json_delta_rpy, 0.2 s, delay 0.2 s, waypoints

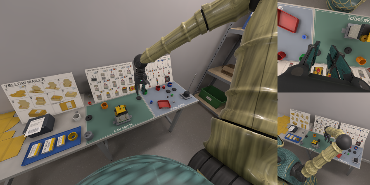R 624 -231 176, -1 1 -100, 13 99 1, 32. Base. Camera 128 -31 637, 70 -27 -66, -36 -93 0

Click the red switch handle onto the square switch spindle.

{"arm": {"position": {"x": 26.1, "y": -56.6, "z": -3.8}, "rotation": {"roll": -0.6, "pitch": -0.3, "yaw": -3.0}}}
